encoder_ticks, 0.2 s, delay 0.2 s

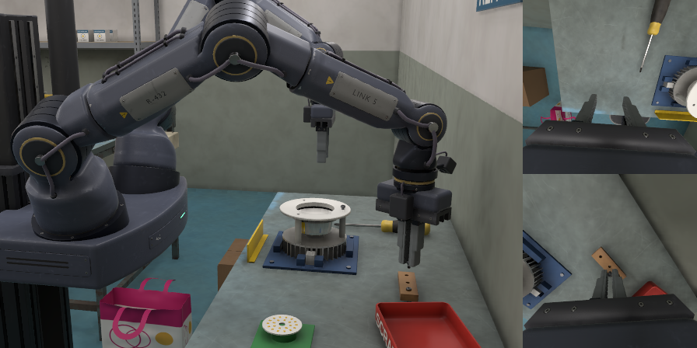R joints -6 63 7 57 -29 66 -32, 627 -115 58, 0 0 -100, 81 -58 0, 8. L joints 13 24 11 101 -29 57 13, 453 273 143, 0 0 -100, -2 -100 0, 47. Torso joints 504. Base. Camera 543 -1013 415, -17 95 -24, 98 18 0
1981,2768,2130,2698,1717,2798,1686,8,2194,2322,2174,3202,1714,2701,2193,47,504,0,0,2048

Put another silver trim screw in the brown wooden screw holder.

1984,2780,2127,2697,1716,2786,1688,0,2194,2322,2174,3201,1714,2701,2193,47,504,0,0,2048
